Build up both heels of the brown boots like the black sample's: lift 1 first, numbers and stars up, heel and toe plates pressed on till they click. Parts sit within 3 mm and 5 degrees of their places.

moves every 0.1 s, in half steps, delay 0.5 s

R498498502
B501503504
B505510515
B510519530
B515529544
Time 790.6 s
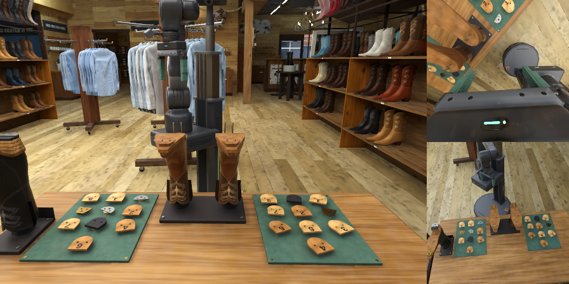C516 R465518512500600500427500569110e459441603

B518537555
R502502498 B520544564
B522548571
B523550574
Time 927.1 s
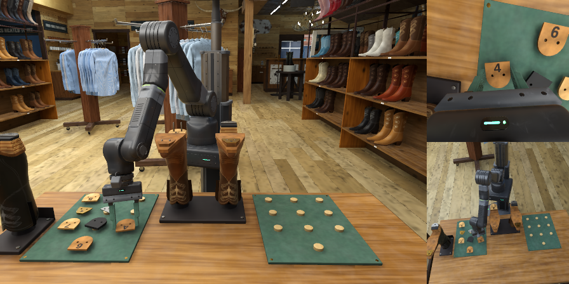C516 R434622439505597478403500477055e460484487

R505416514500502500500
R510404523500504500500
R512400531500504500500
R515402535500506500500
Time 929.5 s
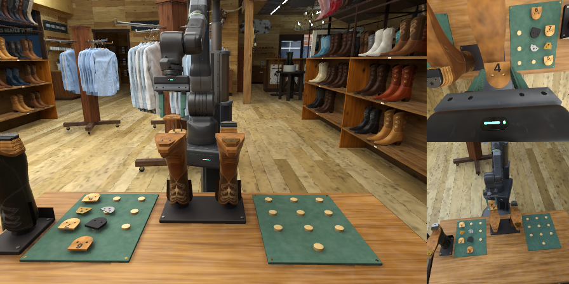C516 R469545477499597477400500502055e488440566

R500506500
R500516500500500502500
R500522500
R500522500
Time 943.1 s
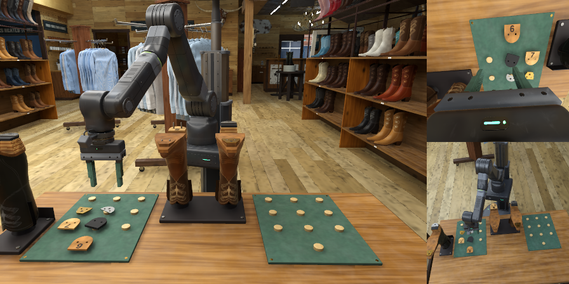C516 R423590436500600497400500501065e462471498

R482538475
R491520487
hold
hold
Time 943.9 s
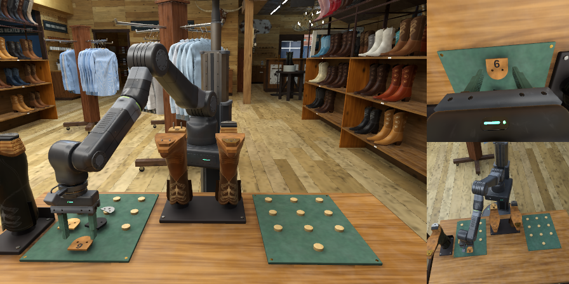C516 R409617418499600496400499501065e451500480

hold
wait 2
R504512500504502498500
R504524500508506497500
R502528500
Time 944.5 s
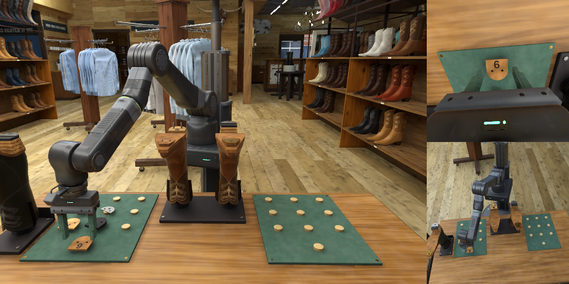C516 R409617418499600496400499501065e451500480

R502518500502502500500
R502508502
hold
R500498500500500500478
hold
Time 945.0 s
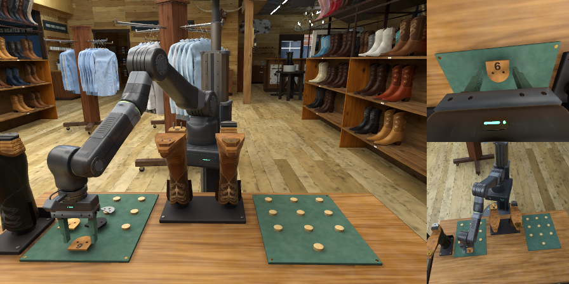C516 R410620417500600499400500504065e451503478

hold
hold
hold
hold
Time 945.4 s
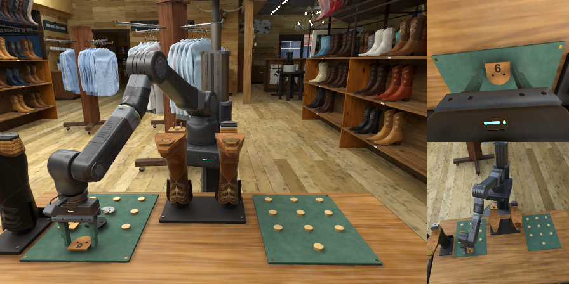C516 R410622418500600500400500504065e451505477

R500494502
R502476504
R504452506
R515428519
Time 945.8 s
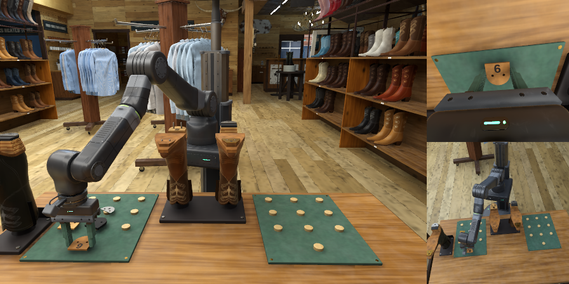C516 R410622417500600500400500504053e451506477

R529414534
R540408547
R544412555
R546416557
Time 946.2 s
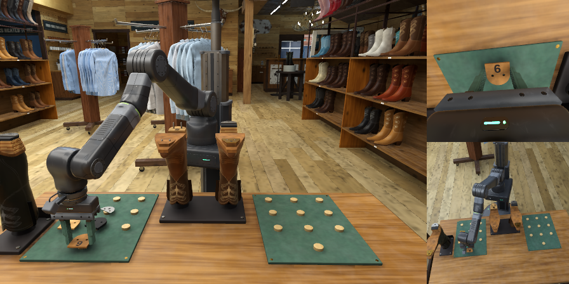C516 R410619418500600500400500504053e451504478

R546418557
R546418559
R548418559
R548418559502498500500
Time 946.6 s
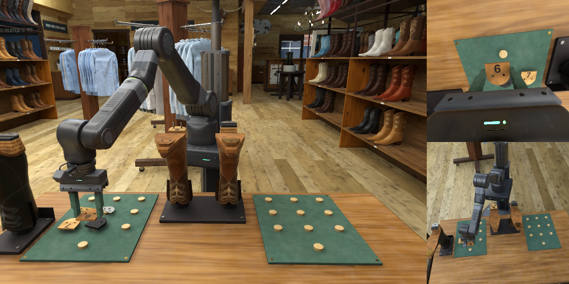C516 R416601425500600499400500504053e456488485

R549420561
R549422561
R550422561
R552422560
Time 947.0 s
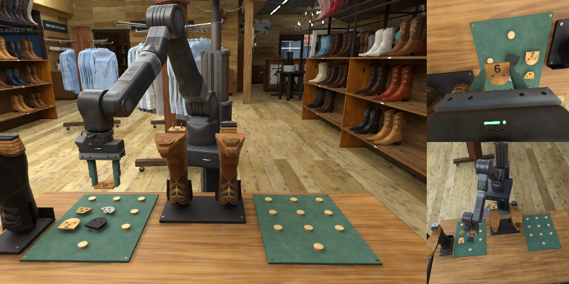C516 R426584437500600499400500504053e463470498

R554424558
R558426558
R562432560500498498500
R573446561
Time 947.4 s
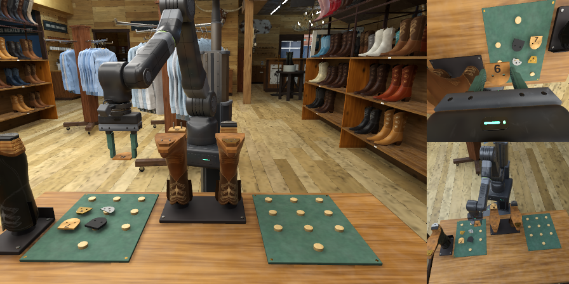C516 R436567450500600500400500503053e471456514

R581464560
R580484554502500500500
R572500547
R555508534
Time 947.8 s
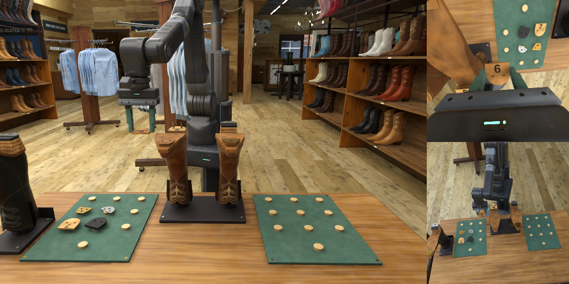C516 R448551462500600500400500503053e480446533

R538508523
R521504513
hold
hold
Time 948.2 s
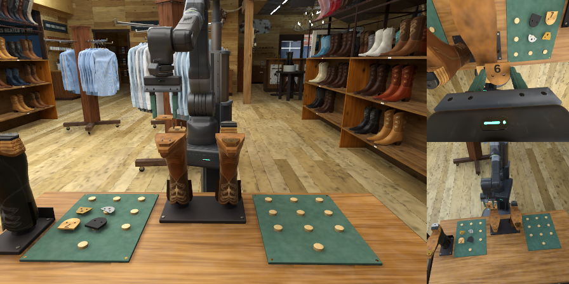C516 R464545474499600500400500502053e486441551

hold
hold
hold
R498500500
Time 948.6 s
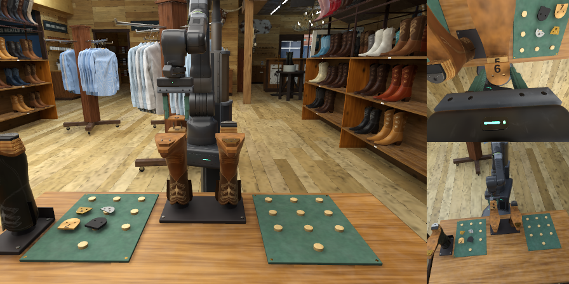C516 R472546478500600500400500502053e488440556

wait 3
R500510502
R500522502
R500524500
R500516500
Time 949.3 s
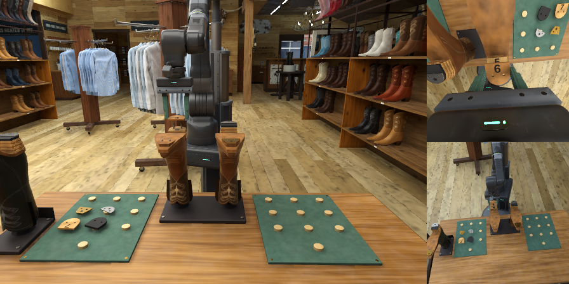C516 R471546478500600500400500502053e488440556

R500508502
hold
hold
hold
R500508500
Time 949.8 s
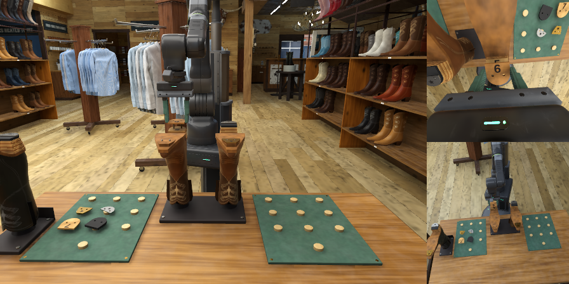C516 R471550478500600500400500502053e488441554

R500516500
R500518502
R500514502500500500511
hold
hold
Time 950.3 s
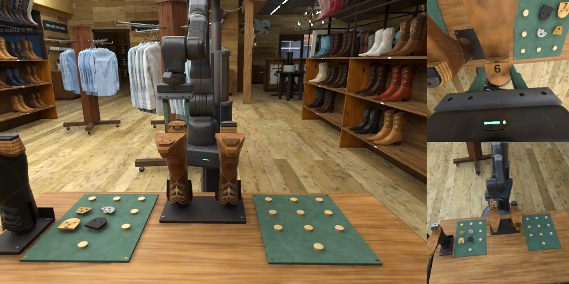C516 R471551478500600500400500502053e488441553

hold
hold
hold
R500496500
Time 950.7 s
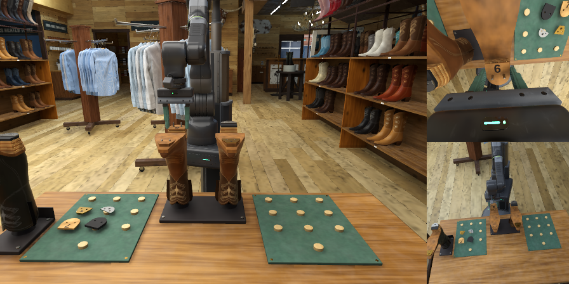C516 R471555478500600500400500502053e488441551

R498474500
R494450498
R475446484
R451460465
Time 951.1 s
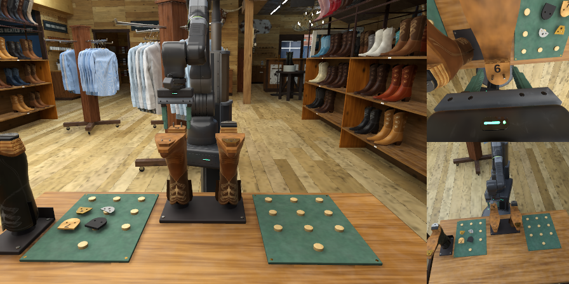C516 R471555478500600500400500502064e488441551

R428488451
R414514446
R408538450
R411552458498502502500
